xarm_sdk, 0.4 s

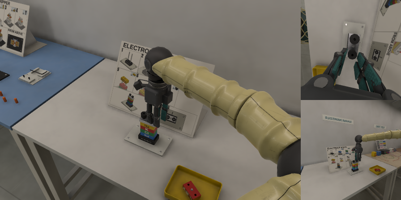R 738 -36 142, 0 0 -100, 100 -9 0, 31. Base. Camera 200 -351 744, 65 41 -64, 54 -84 1
arm.set_servo_cartesian([737.8, -35.8, 142.3, -179.9, -0.1, 84.8])
arm.set_gripper_position(234)
base.move(0.0, 0.0, 0.0)

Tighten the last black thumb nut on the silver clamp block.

arm.set_servo_cartesian([749.4, -31.0, 142.7, -179.9, -0.3, 132.3])
base.move(0.2, 0.0, 0.0)
